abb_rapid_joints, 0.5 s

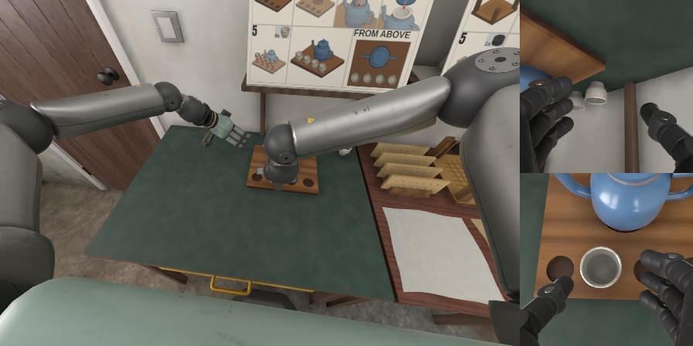R joints 105 8 -114 112 -70 -30 -81, 546 6 869, 58 4 -81, 8 -100 0, 66, tips 0 -42 145, 23 40 146, 0 42 147, -23 41 146. L joints 91 47 -102 89 -37 5 -4, 706 166 888, 45 -49 -74, 74 67 0, 66, tips 0 43 145, 23 -41 147, 0 -41 147, -23 -41 147. Torso joints 663. Base. Camera 131 12 1383, 62 8 -78, 13 -99 0
T_ROB_R: MoveAbsJ [104.5,8.3,-113.5,112.4,-70.3,-30.1,-81.2], vmax, fine, tool0;
T_ROB_R: g_MoveTo 66.0;
T_ROB_R: Set_thumb [0.0,-42.2,145.3];
T_ROB_R: Set_index [23.0,40.5,146.3];
T_ROB_R: Set_middle [0.0,41.5,146.9];
T_ROB_R: Set_ring [-23.0,40.9,146.4];
T_ROB_L: MoveAbsJ [91.2,47.4,-102.2,88.7,-36.7,4.7,-4.2], vmax, fine, tool0;
T_ROB_L: g_MoveTo 66.4;
T_ROB_L: Set_thumb [0.0,43.4,145.4];
T_ROB_L: Set_index [23.0,-41.0,146.8];
T_ROB_L: Set_middle [0.0,-40.8,146.9];
T_ROB_L: Set_ring [-23.0,-40.8,147.0];
Set_torso [662.7];
Set_base [0.0,0.0,0.0];

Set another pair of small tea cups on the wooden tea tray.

T_ROB_R: MoveAbsJ [106.8,19.3,-115.3,120.6,-68.0,-33.5,-85.9], vmax, fine, tool0;
T_ROB_R: g_MoveTo 66.4;
T_ROB_R: Set_thumb [0.0,-43.3,145.3];
T_ROB_R: Set_index [23.0,40.9,146.3];
T_ROB_R: Set_middle [0.0,41.3,146.9];
T_ROB_R: Set_ring [-23.0,41.3,146.4];
T_ROB_L: g_MoveTo 66.3;
T_ROB_L: Set_index [23.0,-40.8,146.8];
T_ROB_L: Set_middle [0.0,-40.6,146.9];
T_ROB_L: Set_ring [-23.0,-40.6,147.0];
Set_base [-0.1,0.0,0.0];
